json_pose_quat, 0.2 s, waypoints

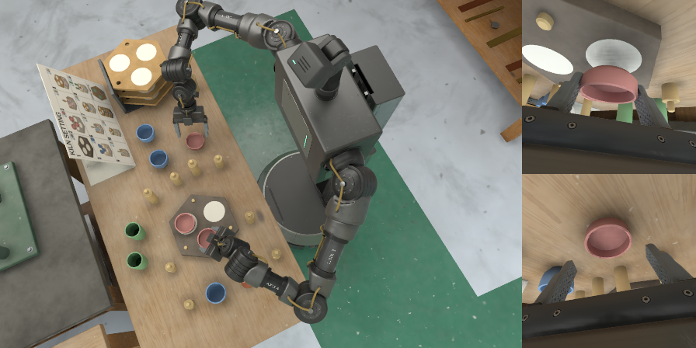R 451 -244 68, 15 40 -91, -94 35 0, 100. L 529 178 70, 39 -47 -79, 77 64 0, 73. Base. Camera 420 487 1495, -11 -31 -94, -93 37 -2
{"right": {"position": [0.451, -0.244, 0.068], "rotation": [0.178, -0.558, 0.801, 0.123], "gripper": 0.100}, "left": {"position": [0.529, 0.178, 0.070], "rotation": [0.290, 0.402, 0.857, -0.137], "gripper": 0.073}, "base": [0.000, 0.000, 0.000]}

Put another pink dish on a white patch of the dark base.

{"right": {"position": [0.452, -0.240, 0.045], "rotation": [0.178, -0.558, 0.801, 0.124]}, "left": {"position": [0.528, 0.179, 0.056], "rotation": [0.296, 0.402, 0.855, -0.138], "gripper": 0.063}}
